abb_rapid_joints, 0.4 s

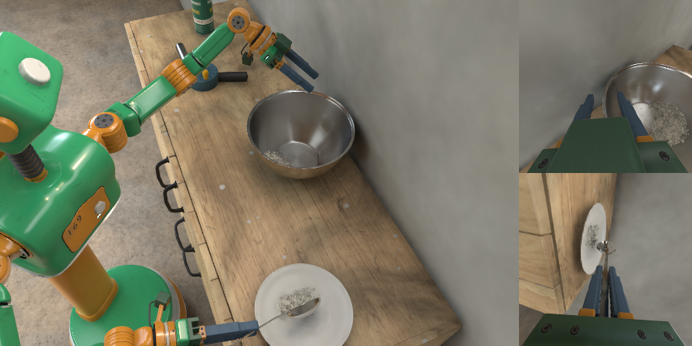R joints 58 48 -56 107 -135 31 -66, 536 -61 79, 78 58 -23, 15 18 97, 11. L joints 88 77 -32 51 77 -82 -26, 433 533 163, 82 7 -57, 11 -99 4, 44. Torso joints 604. Camera 650 -280 878, -24 55 -80, 92 40 0
T_ROB_R: MoveAbsJ [58.3,47.9,-55.6,106.8,-134.6,31.2,-66.5], vmax, fine, tool0;
T_ROB_R: g_MoveTo 11.3;
T_ROB_L: MoveAbsJ [87.8,76.7,-31.9,50.8,76.9,-81.9,-25.9], vmax, fine, tool0;
T_ROB_L: g_MoveTo 43.7;
Set_torso [603.9];

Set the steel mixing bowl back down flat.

T_ROB_R: MoveAbsJ [60.3,48.8,-58.5,106.7,-136.0,29.4,-73.6], vmax, fine, tool0;
T_ROB_R: g_MoveTo 7.8;
T_ROB_L: MoveAbsJ [93.1,74.6,-32.1,48.5,73.0,-84.6,-26.9], vmax, fine, tool0;
